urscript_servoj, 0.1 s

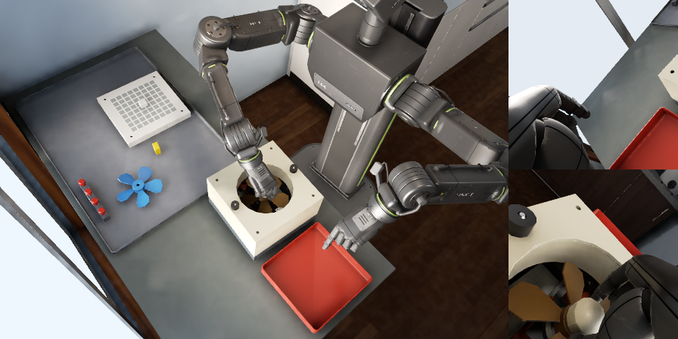R joints 102 20 -107 92 118 -44 -29, 482 60 119, 0 -3 -100, 1 100 -3, 21, tips 13 16 104, 12 62 105, 5 38 53, -8 36 47, -18 35 43. L joints 143 71 -123 107 98 -67 20, 502 321 290, 0 0 -100, -97 26 0, 61, tips 13 11 103, 13 -89 104, 5 -36 63, -8 -33 56, -18 -33 50. Torso joints 626. Base. Camera 921 417 1138, -39 -36 -85, -73 68 5
servoj([1.7781, 0.3497, -1.8641, 1.6078, 2.0524, -0.7763, -0.5045]) # right
rq_move(188) # right
set_thumb([0.013, 0.016, 0.104]) # right
set_index([0.012, 0.062, 0.105]) # right
set_middle([0.005, 0.038, 0.053]) # right
set_ring([-0.008, 0.036, 0.047]) # right
set_little([-0.018, 0.035, 0.043]) # right
servoj([2.4905, 1.2321, -2.1420, 1.8660, 1.7154, -1.1706, 0.3464]) # left
rq_move(63) # left
set_thumb([0.013, 0.011, 0.103]) # left
set_index([0.013, -0.089, 0.104]) # left
set_middle([0.005, -0.036, 0.063]) # left
set_ring([-0.008, -0.033, 0.056]) # left
set_little([-0.018, -0.033, 0.050]) # left
set_torso([0.626])
set_base([0.000, 0.000, 0.0000])

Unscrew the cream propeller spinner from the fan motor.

servoj([2.0863, 0.2573, -2.2024, 1.8172, 1.6913, -0.4184, 0.4613]) # right
rq_move(175) # right
set_thumb([0.013, 0.013, 0.104]) # right
set_index([0.012, 0.066, 0.105]) # right
set_middle([0.005, 0.036, 0.058]) # right
set_ring([-0.008, 0.035, 0.050]) # right
set_little([-0.018, 0.035, 0.046]) # right
servoj([2.4916, 1.2320, -2.1412, 1.8633, 1.7170, -1.1724, 0.3441]) # left
set_thumb([0.013, 0.010, 0.103]) # left
set_ring([-0.009, -0.033, 0.055]) # left
set_little([-0.018, -0.033, 0.051]) # left
set_torso([0.624])
set_base([0.000, 0.000, 0.0001])
